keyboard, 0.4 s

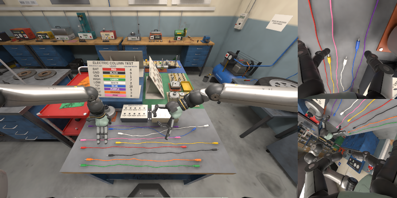R 36 449 302, -82 55 -17, 49 51 -71, 22, tips 0 -21 129, 23 102 129, 0 19 131, -23 102 129. L -285 629 347, 2 100 -6, 0 6 100, 87, tips 0 53 145, 23 -101 131, 0 -52 147, -23 -101 131. Base. Head 0 44. Camera 689, 0 70 72, 100 0 0

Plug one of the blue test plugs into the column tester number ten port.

L> a2 f9 s3
